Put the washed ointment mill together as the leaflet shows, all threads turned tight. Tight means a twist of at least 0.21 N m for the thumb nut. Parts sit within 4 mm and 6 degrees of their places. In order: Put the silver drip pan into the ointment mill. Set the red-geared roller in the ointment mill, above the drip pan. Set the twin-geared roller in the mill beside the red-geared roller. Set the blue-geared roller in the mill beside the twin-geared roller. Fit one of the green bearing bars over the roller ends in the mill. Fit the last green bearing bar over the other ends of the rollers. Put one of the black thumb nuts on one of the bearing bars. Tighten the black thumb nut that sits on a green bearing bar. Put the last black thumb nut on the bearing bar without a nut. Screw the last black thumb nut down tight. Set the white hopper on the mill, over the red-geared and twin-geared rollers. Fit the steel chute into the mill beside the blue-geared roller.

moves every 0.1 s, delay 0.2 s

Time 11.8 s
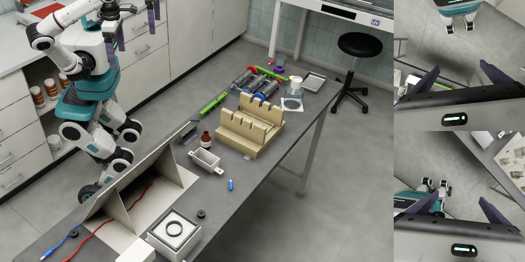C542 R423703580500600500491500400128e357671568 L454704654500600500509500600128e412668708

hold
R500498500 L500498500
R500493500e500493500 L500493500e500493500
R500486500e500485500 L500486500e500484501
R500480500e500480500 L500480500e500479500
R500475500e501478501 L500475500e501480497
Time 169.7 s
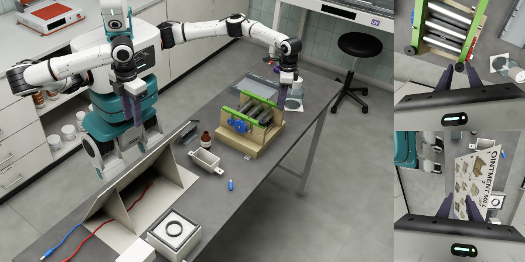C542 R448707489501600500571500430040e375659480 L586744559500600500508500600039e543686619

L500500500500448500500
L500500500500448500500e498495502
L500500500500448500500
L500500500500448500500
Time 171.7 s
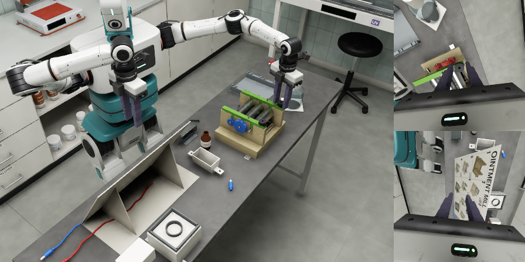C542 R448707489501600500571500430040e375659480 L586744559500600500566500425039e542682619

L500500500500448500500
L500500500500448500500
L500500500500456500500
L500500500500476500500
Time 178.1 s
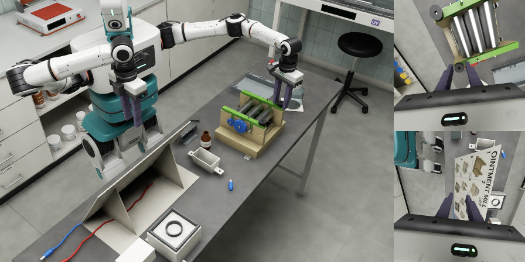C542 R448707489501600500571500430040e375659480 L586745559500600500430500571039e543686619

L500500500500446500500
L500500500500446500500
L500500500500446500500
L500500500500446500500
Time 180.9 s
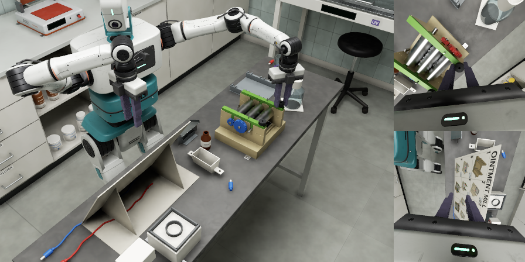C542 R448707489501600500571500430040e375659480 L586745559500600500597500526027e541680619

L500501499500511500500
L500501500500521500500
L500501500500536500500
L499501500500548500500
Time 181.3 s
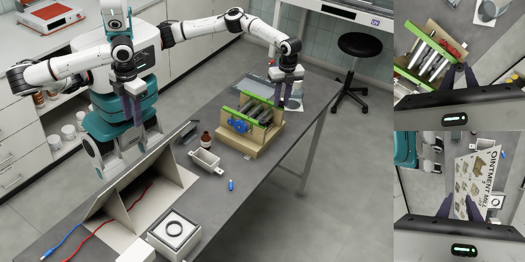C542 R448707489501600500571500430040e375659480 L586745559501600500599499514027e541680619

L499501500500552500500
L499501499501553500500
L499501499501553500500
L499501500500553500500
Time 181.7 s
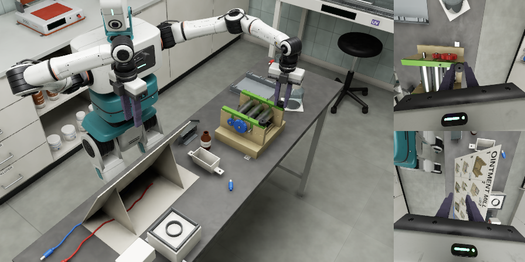C542 R448707489501600500571500430040e375659480 L587745559500600500585500447027e542682619

L499501500500553501500e500500500
L499501500500553501500
L499501500500553500500
L499501500500552500500
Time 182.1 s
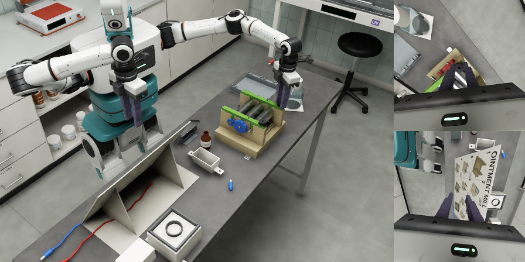C542 R448707489501600500571500430040e375659480 L587745559500600500521500402027e542683619

L499501500500552500500
L499501500500553500500
L499501500501553500500
L499501500501553500500
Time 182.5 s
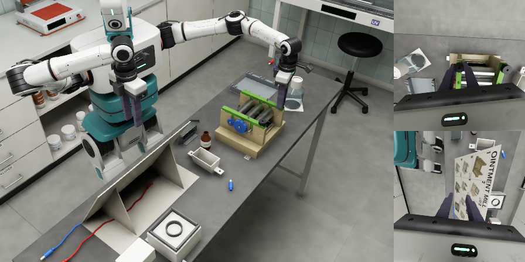C542 R448707489501600500571500430040e375659480 L587745559501600500446500416027e542684620

L499501500501553501500
L499500500501553501500
L499500500500552500500e500499500
L499500500500552500500
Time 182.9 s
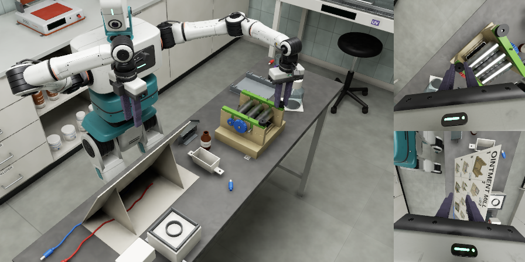C542 R448707489501600500571500430040e375659480 L586745559500600500402500480027e543685619

L500500500500553500500
L500500500500553500500
L500500500500553500500
L500500500500553500500
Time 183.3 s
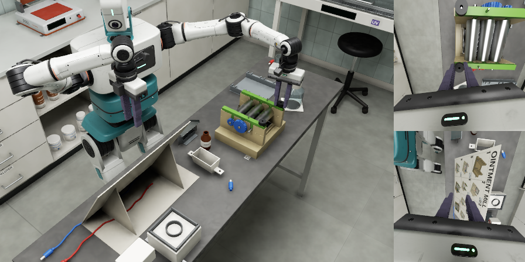C542 R448707489501600500571500430040e375659480 L586745559500600500417500556027e543685619

L500500500500553500500
L500500500500552500500
L500500500500552500500e500498499
L500500500500553500500
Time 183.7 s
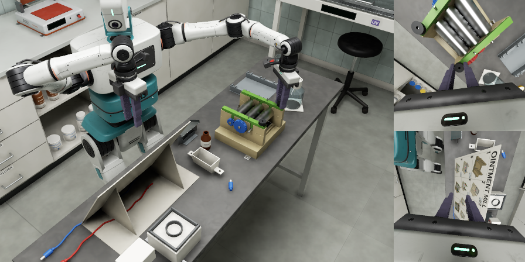C542 R448707489501600500571500430040e375659480 L586745559500600500482500598027e543687619

L500500500500553500500
L500500500500544500500
L500500500500524500500
hold
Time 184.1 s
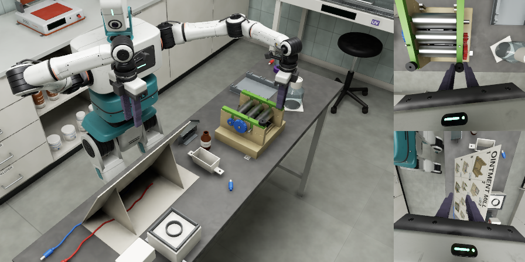C542 R448707489501600500571500430040e375659480 L586745559500600500556500583027e543687619

L500500500500501500500
hold
hold
L500500500500500500512
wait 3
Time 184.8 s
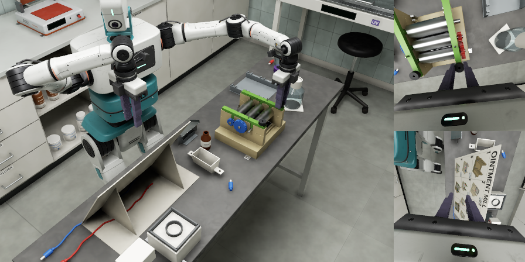C542 R448707489501600500571500430040e375659480 L586745559500600500566500575027e543687619

hold
hold
L500500500500491500500
L500500500500471500500
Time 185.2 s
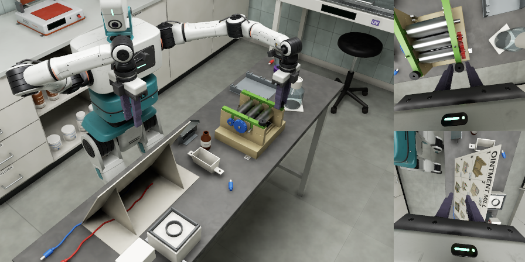C542 R448707489501600500571500430040e375659480 L586745559500600500566500575039e543687619

L500500500500454500500
L500500500500447500500
L500500500500446500500
L500500500500446500500e499496500
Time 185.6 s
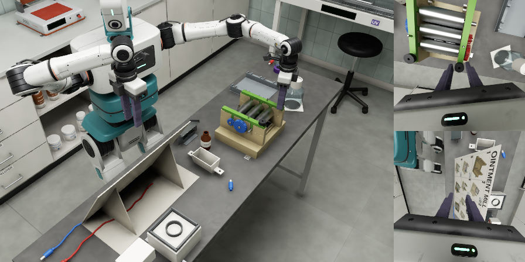C542 R448707489501600500571500430040e375659480 L586745559500600500523500597039e543687619

L500500500500446500500
L500500499500446500500
L500500500500446500500
L500500500500446500500
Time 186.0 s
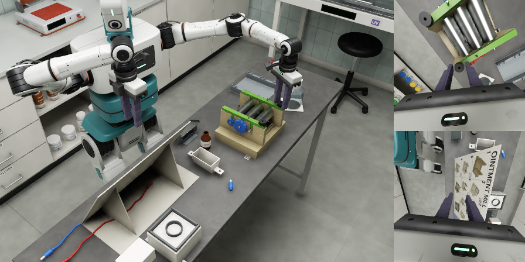C542 R448707489501600500571500430040e375659480 L586745559500600500445500584039e543686619

L500500500500446500500
L500500500500446500500
L500500500500446500500e499495500
L500500500500446500500
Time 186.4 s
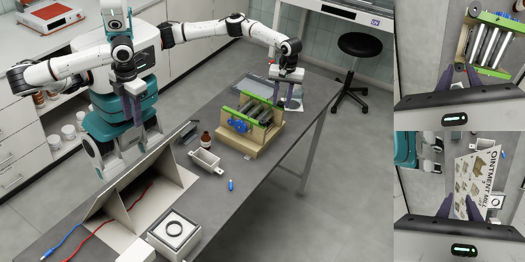C542 R448707489501600500571500430040e375659480 L586745559500600500402500518039e543686619

L500500500500446500500
L500500500500446499500
L500500500500446499500
L500500500500446500500
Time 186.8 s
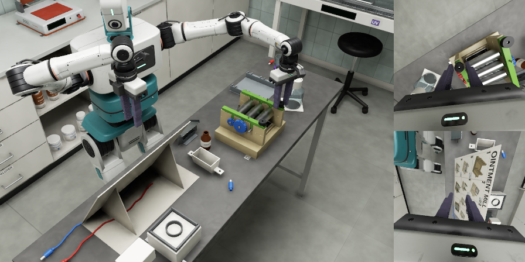C542 R448707489501600500571500430040e375659480 L586745559500600500420500440039e543684619

L500500500500446500500
L500500500500446500500
L500500500500446500500e499496499
L500500500500446500500
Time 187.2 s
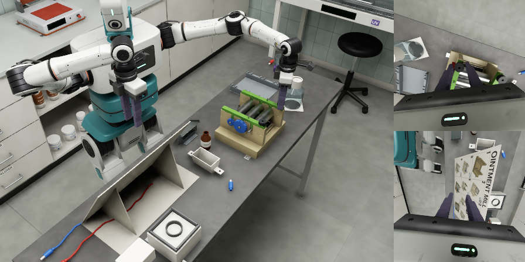C542 R448707489501600500571500430040e375659480 L586745559500600500488500401039e542684619

L500499500500446500500
L500500500500446500500
L500500500500446500500
L499500500500446500500
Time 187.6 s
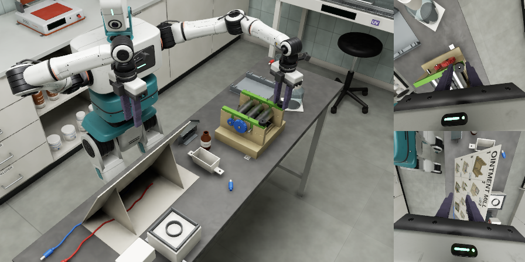C542 R448707489501600500571500430040e375659480 L586745559500600500564500423039e542682619

L500500500500446500500e498494500
L500500500500446500500
L500500500500455500500
L500500500500475500500
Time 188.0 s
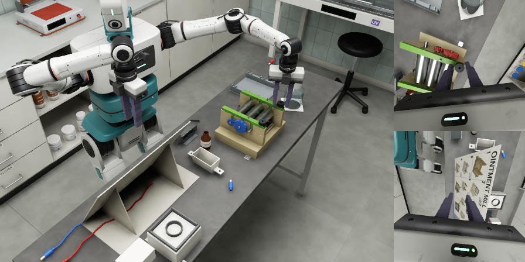C542 R448707489501600500571500430040e375659480 L586745559500600500600500494039e542681619

hold
hold
L500500500500501500461
hold
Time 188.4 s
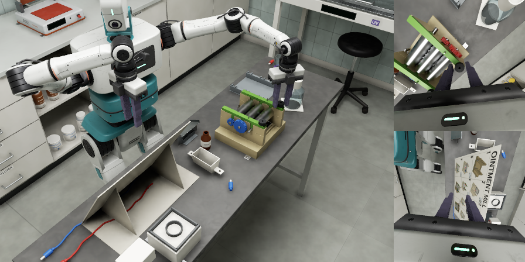C542 R448707489501600500571500430040e375659480 L586745559500600500597500526039e541680619

L500500500500500500500
hold
hold
hold
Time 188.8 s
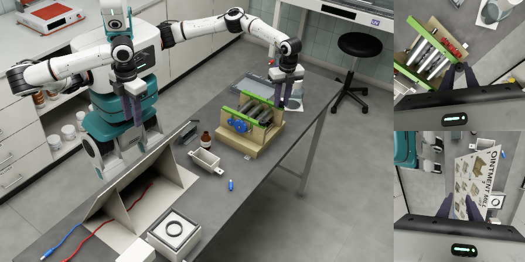C542 R448707489501600500571500430040e375659480 L586745559500600500597500526028e541680619

L500500500500503500500
L500501500500510500500
L500501500500521500500
L499501500500537500500
L499501500500548500500
